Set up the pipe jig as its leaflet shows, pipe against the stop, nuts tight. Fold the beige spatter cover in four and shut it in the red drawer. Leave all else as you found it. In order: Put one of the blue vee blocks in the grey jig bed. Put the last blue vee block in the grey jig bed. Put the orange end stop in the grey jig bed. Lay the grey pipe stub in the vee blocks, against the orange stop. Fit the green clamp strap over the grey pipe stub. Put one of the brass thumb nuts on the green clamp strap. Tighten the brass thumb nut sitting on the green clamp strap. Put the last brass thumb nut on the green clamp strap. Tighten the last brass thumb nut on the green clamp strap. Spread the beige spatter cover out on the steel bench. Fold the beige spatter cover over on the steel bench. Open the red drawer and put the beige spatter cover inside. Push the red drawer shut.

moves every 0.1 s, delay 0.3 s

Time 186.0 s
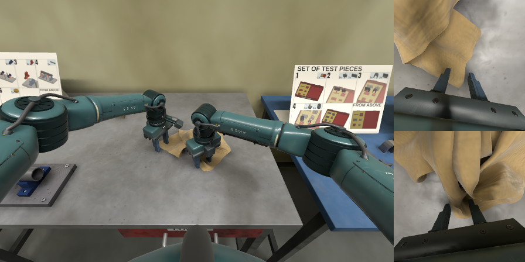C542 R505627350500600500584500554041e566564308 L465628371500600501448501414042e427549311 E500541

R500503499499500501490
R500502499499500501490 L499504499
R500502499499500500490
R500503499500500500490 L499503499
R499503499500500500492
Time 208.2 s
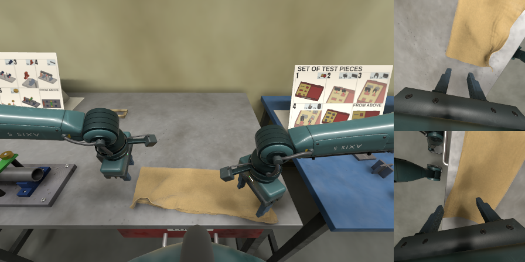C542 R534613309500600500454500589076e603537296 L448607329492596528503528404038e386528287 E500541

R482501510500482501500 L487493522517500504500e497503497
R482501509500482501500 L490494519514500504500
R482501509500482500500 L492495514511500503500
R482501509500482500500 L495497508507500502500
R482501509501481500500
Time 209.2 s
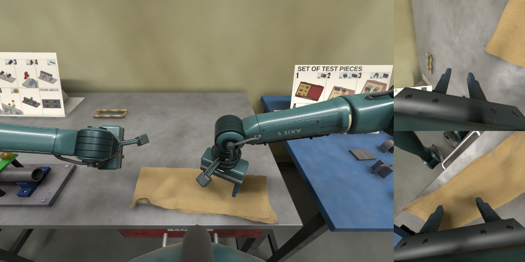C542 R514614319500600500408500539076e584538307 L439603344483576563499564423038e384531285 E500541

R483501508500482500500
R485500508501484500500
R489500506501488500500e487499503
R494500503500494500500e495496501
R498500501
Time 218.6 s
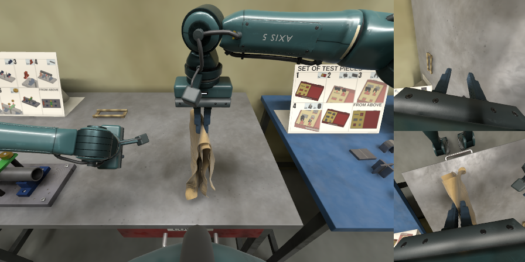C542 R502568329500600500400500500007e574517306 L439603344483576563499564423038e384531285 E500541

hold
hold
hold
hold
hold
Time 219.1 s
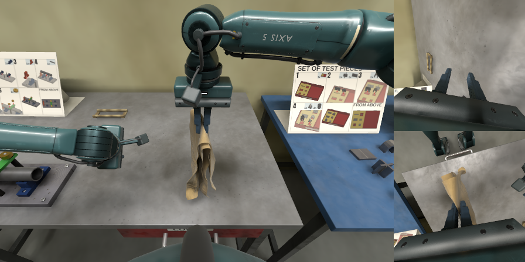C542 R502568329500600500400500500007e574517306 L439603344483576563499564423038e384531285 E500541

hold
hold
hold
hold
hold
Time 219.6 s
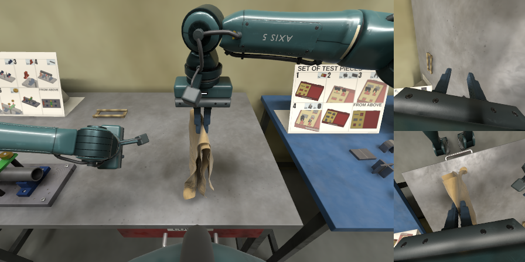C542 R502568329500600500400500500007e574517306 L439603344483576563499564423038e384531285 E500541

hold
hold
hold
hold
B497500500
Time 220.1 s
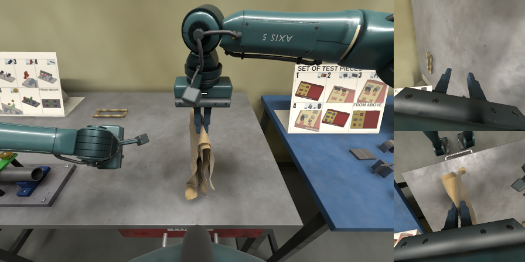C542 R502568329500600500400500500007e574517306 L439603344483576563499564423038e384531285 E500541

B488500500
B476501500
B465501500
B455500499
B447500499
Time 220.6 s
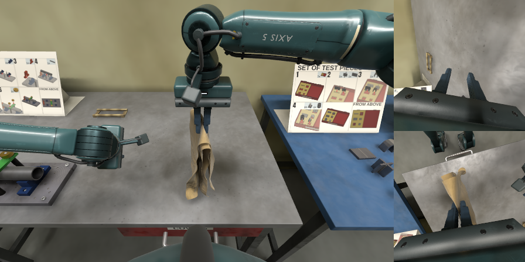C542 R502569329500600500400500500007e574517304 L439603344483576563499564423038e384530283 E500541

B440501499
B436501500
B434501500
B435500499
R500500500 B437500499
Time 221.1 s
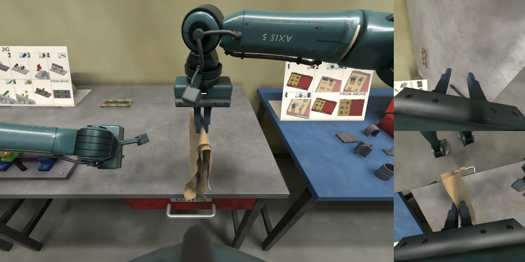C542 R502568329500600500400500500007e574517303 L439603344483576563499564423038e384531281 E500541

B441500499
B447501500
B456501500
B466501500
B477500499
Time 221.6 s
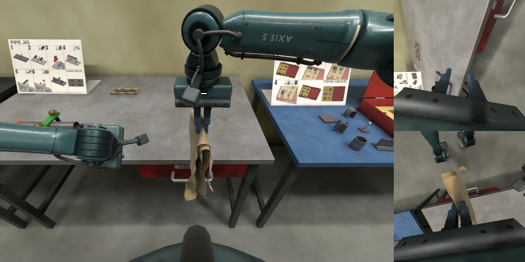C542 R502568329500600500400500500007e574517304 L439602344483576563499564423038e384531283 E500541

B488500500
hold
hold
hold
hold
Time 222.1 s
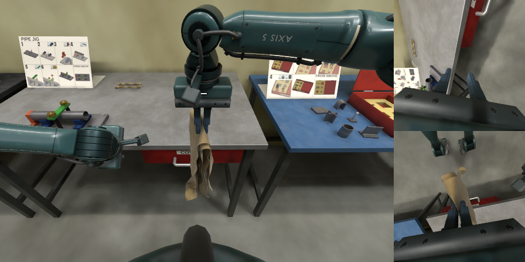C542 R502568329500600500400500500007e574517307 L439602344483576563499564423038e384531286 E500541

hold
hold
hold
L510506501500500500497
L521513503500500500497
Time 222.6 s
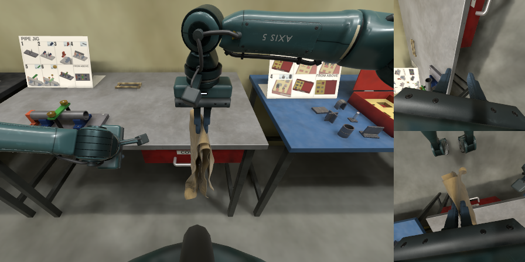C542 R502568329500600500400500500007e574517306 L439603344483576563499564423038e384531285 E500541

L531519505
L536522505
L539523505
L540523505501500499500e538516526
Re500500500 L539524505e540517523
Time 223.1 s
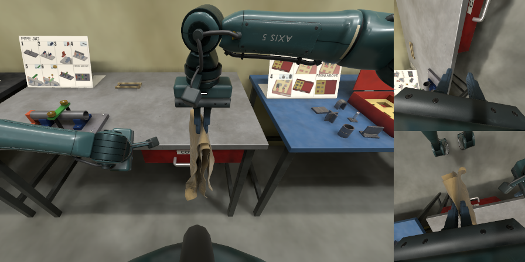C542 R502568329500600500400500500007e574517306 L449609346482576563499564423035e395535296 E500541

L539524505
L538525506500500500500
L536525508
L530526510
L523527512
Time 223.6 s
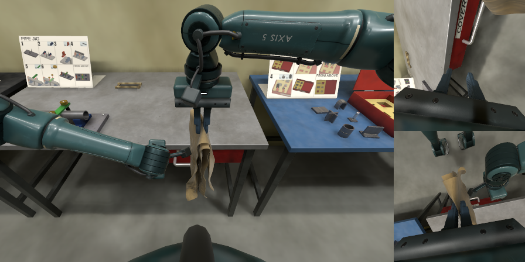C542 R502568329500600500400500500007e574517306 L470622348483576563500564423035e416545307 E500541

L515527515
L511526516
L508522514
L506517511
L503509507
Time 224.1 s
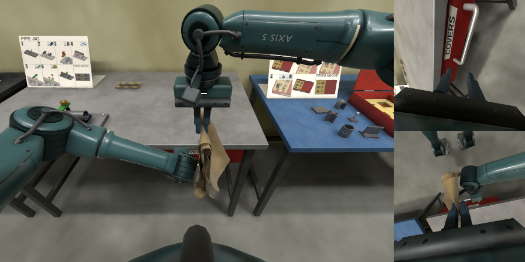C542 R502568329500600500400500500007e574517306 L483636355482576563500564423035e430556309 E500541

hold
L500500500
hold
hold
hold
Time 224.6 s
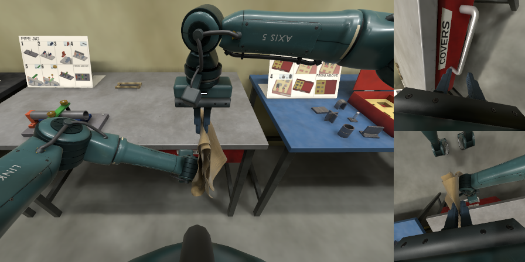C542 R502568329500600500400500500007e574517306 L485642359483576563500564423035e433560309 E500541

hold
hold
hold
hold
hold
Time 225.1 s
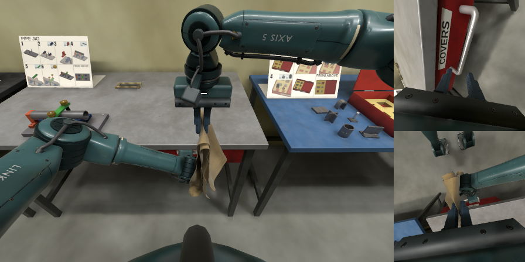C542 R502568329500600500400500500007e574517306 L485642359483576563500564423035e433560309 E500541

hold
hold
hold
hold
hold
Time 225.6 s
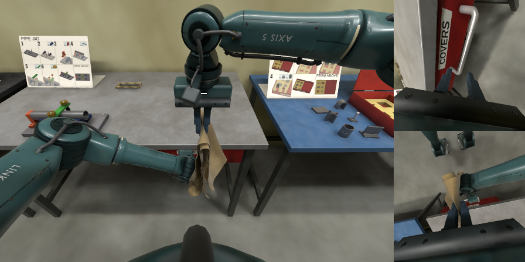C542 R502568329500600500400500500007e574517306 L485642359483576563500564423035e433560309 E500541

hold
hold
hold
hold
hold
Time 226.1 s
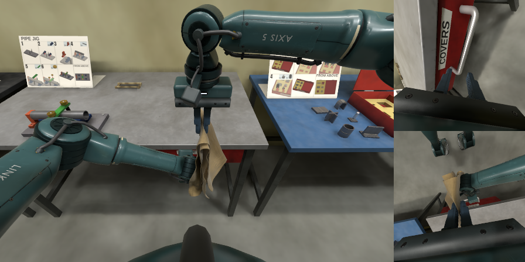C542 R502568329500600500400500500007e574517306 L485642359483576563500564423035e433560309 E500541

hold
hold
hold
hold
L500506503
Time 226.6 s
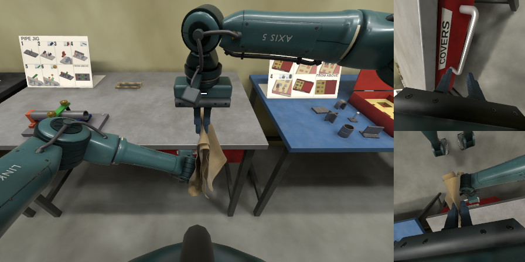C542 R502568329500600500400500500007e574517306 L485642359483576563500564423035e433560309 E500541

L500512506
L499517509
L499518511
L498517513
L497516512
L497512510
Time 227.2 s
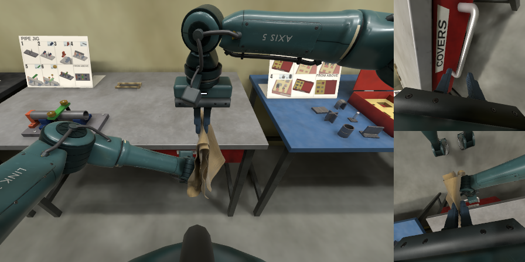C542 R502568329500600500400500500007e574517306 L485648362483576563500564423035e436564308 E500541

L497509507
L499505504
hold
L500500500
L500499500500500500465
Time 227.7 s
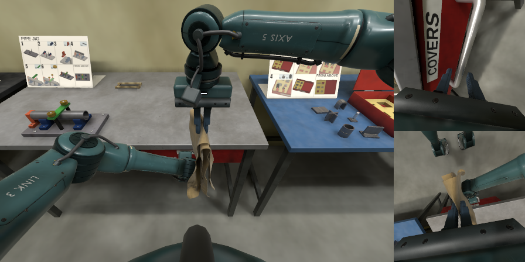C542 R502568329500600500400500500007e574517306 L483654367483576563500564423035e439568307 E500541

hold
L500500500
hold
hold
hold
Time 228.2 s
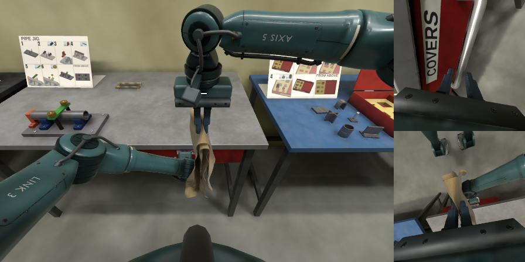C542 R502568329500600500400500500007e574517306 L484655368483576563500564423020e439568307 E500541

hold
hold
R496503502 L500501488
R491506504500500501500 L500501476
R486509505 L501501461e491497501
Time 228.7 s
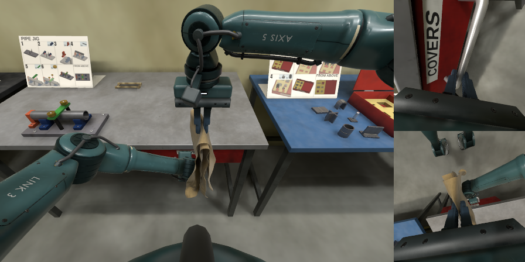C542 R502568329500600500400500500007e574517306 L484654368483576563501564423014e439568307 E500541

R483510506 L501502453e491498500
R482512507500500501500 L501502450499501501500
R482512508501500502500 L501502450
R483512508501500502500 L501502449
R483511507 L501502449
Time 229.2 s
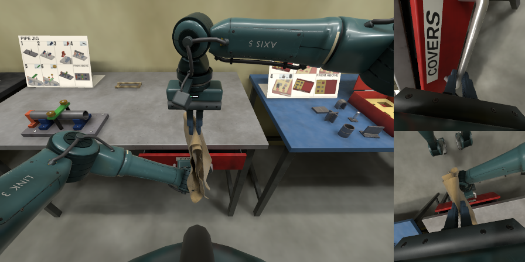C542 R495573331499600500400499500007e567520308 L484654353483575564501565424014e434567306 E500541

R482511507500499502500 L501502449
R482512507 L502502449
R483512507501500501500 L502502448
R483511508501500501500 L502502448
R483511508500500502500 L502503448e509514494
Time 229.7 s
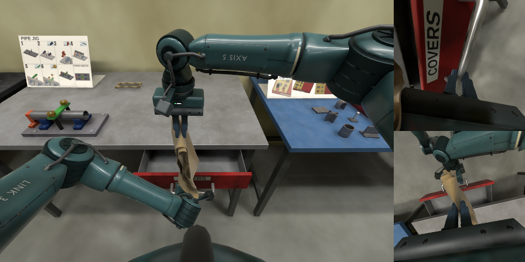C542 R486579336496600499400496500007e558525310 L483654330483574565501566425014e432571305 E500541

R483512507500500502500 L502503450e510514494
R485510506 L502503455
R488507505501500501500 L502503463
R494503503 L502503477
L502503488
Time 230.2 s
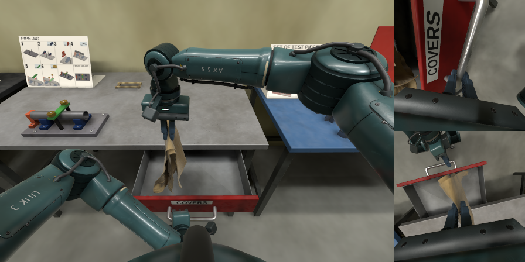C542 R477586340494600499400494500007e549529311 L483654306482574565501566425014e435578301 E500541

L502503493498501500500
hold
hold
hold
hold
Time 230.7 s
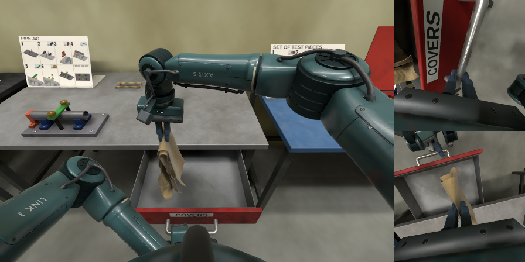C542 R474588341493600500400493500007e547530311 L483654300482574565501566425014e436580301 E500541

hold
R501498500
hold
hold
hold
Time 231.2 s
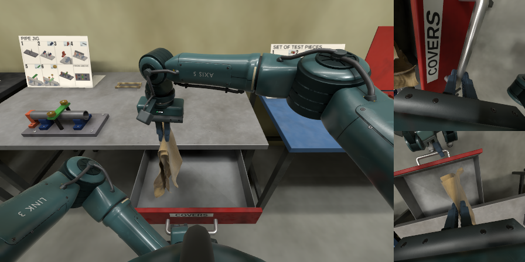C542 R474588341493600500400493500007e547530311 L483654300482574565501566425014e436580301 E500541

hold
hold
hold
hold
hold
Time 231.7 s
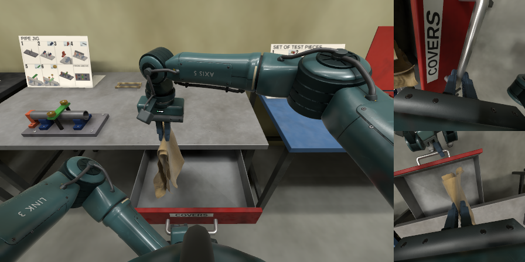C542 R475587341493600500400493500007e547530311 L483654300482574565501566425014e436580301 E500541

R500512500
R501526500
R503539499
R508545499
R516544499500499503500
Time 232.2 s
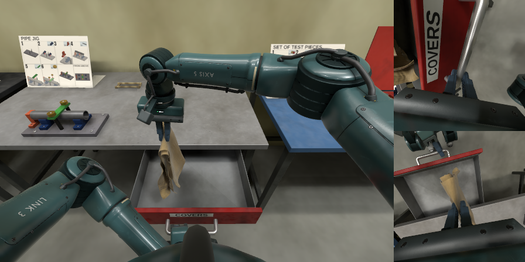C542 R475591341493600500400493500007e547533311 L483654300482574565501566425014e436580301 E500541

R524538499500499505500
R531532499500500506500
R533530499500500506500
R534530499499500505500
R533531499499500504500
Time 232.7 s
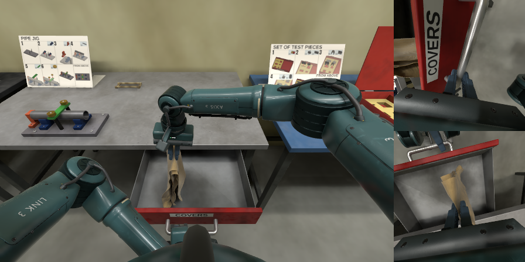C542 R483613341489599500401489499007e559544312 L483654300482574565501566425014e436580301 E500541

R533531499500500504500e529515493
R532532499500500504500e529514491
R530532499500500504500e526515490
R528531500500500504500
R525528500500500503500
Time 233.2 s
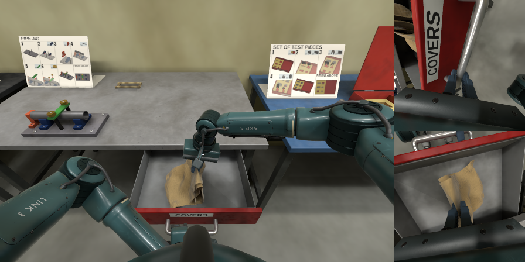C542 R501630341480598500402480500007e577553308 L483654300482574565501566425014e436580301 E500541

R522527499500500502500
R521526499
R520525500500500501500
R516521500500500502500
R513516500
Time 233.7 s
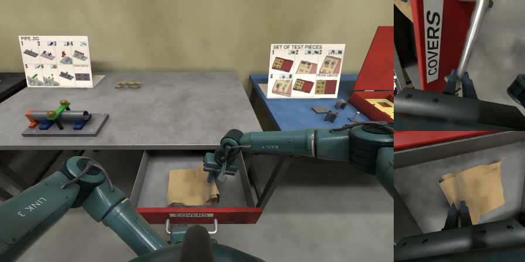C542 R514645341474597500403474500007e586561303 L483654300482574565501566425014e436580301 E500541

R507509500
hold
hold
hold
R500500500500500500500
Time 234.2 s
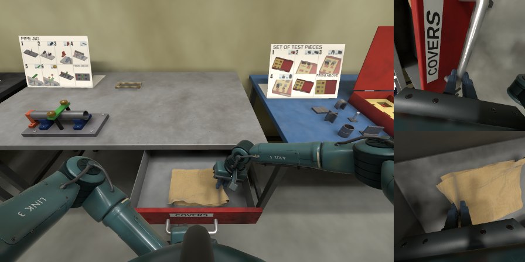C542 R521654342472596500404472500007e588565301 L483654300482574565501566425014e436580301 E500541

hold
hold
hold
R500500500
hold
hold
hold
R500500500500500500537
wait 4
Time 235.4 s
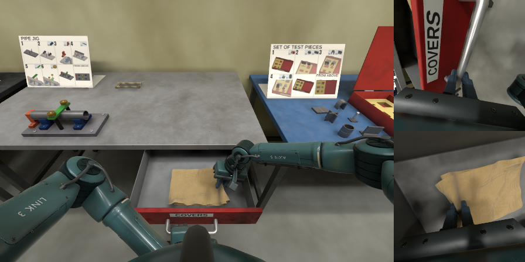C542 R521653342472596500404472500020e588564301 L483654300482574565501566425014e436580301 E500541

hold
R501499500
R505495499
R510489500
R513482502501500498500
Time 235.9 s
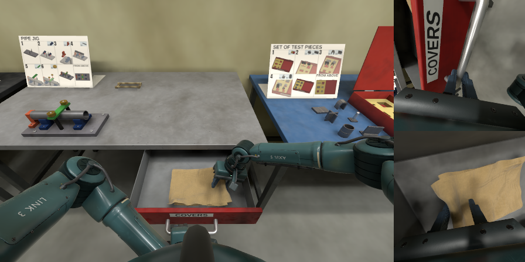C542 R521653342472596500404472500044e588564301 L483654300482574565501566425014e436580301 E500541

R511477505503500497500
R504476511506501493500
R497478516508502489500
R492485518509502488500
R491494516509501489500
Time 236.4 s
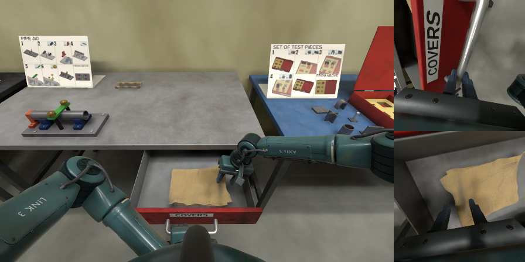C542 R526644344478597505403478499044e592558301 L483654300482574565501566425014e436580301 E500541

R492508511506500492500
R493520508504500495500
R495527505503500496500
R495526504502500496500
R495521503502500497500
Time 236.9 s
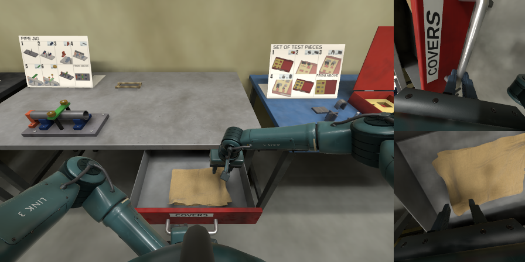C542 R522644351495598518400495500044e581556306 L483654300482574565501566425014e436580301 E500541

R496517502502500498500
R498510501
R499503501
hold
hold
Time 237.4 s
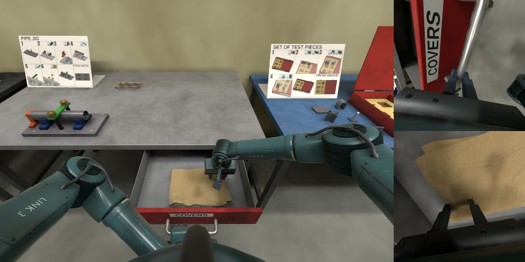C542 R519655353500598521400500500044e574562307 L483654300482574565501566425014e436580301 E500541

R500489497
R500476494
R501465492
R502459490499500500500
R506456490497500501500
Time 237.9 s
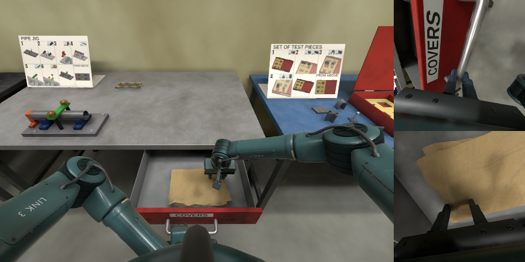C542 R519650352500598521400500500044e576559307 L483654300482574565501566425014e436580301 E500541

R510457490495500501500
R514458490493500502500
R516459490491500503500e521476493
R518459490491500503500
R518460491491500502500
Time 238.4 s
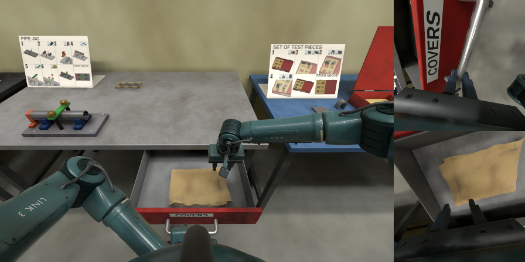C542 R523627347498599515400498499044e587546306 L483654300482574565501566425014e436580301 E500541

R515466492493500502500
R511474494494500502500
R506486496
hold
hold
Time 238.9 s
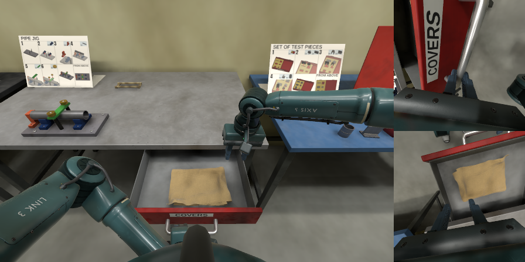C542 R532607342493600501400493499044e597536301 L483654300482574565501566425014e436580301 E500541

hold
R501500500
R502500499 L502503496
R506498496 L502503505
R512496492500500499500 L502503517
R518494487 L502502534
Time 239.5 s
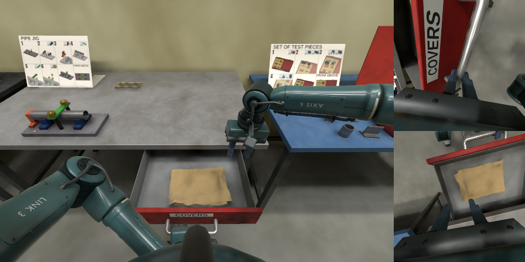C542 R532606341493600500400493499044e597536300 L483654300482574565501566425014e436580301 E500541

R521493485499500498500 L501502548
R523493484 L501502552
R523492484500501498500 L501502550
R523492483500501498500 L501502550
R523493483499500498500 L501501550
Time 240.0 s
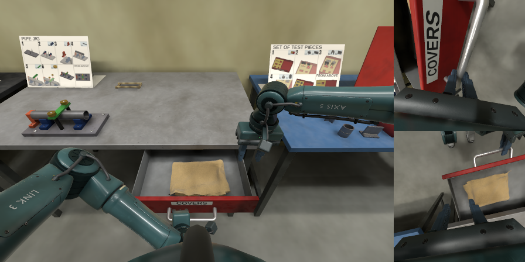C542 R542603335495600500400495499044e606534294 L483654315482576563501564423014e433574304 E500541

R523493484 L501501550
R522493485499500498500 L500501550
R519493487 L500501550501501501500
R515495490500500499500e511495485 L500501550
R509498495 L500501549
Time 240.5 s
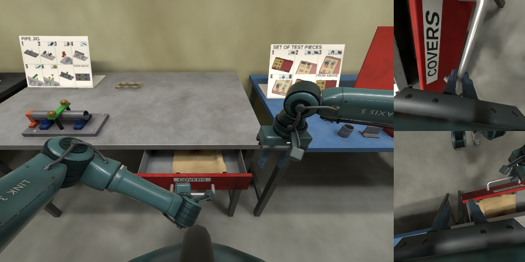C542 R554598325499600500400499500044e616533284 L484654338482576563501564423014e432569306 E500541

R503500499 L500501547
L500500541
L500500533
L500500524
L500500519
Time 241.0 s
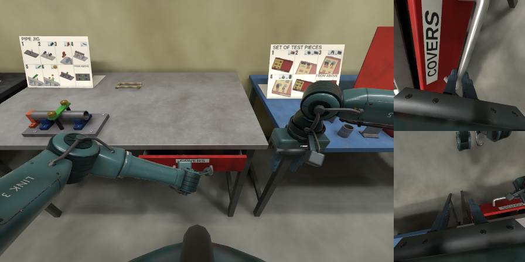C542 R558597322500600500400500500044e619531280 L484654360482576562501564423014e436568307 E500541

L500500515
L500500513
L500500512
L500500512
L500500512
